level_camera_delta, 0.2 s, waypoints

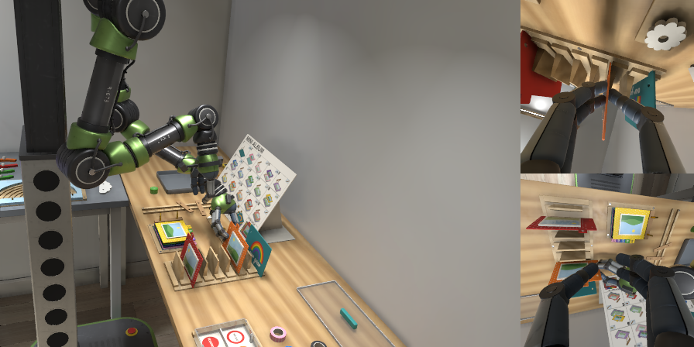R -103 594 1193, -9 97 23, -53 -25 81, 25, tips 0 -22 146, 12 20 147, -12 20 147. L -15 761 1246, 21 58 -79, 89 22 40, 0, tips 0 8 144, 12 -7 146, -12 -7 146. Base. Camera 1629, 5 39 92, 99 -12 0

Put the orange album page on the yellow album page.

R500500500500500500501t500500500i500500500m500500500 L487475541500500500501t500491496i500507497m500507497 B500500500
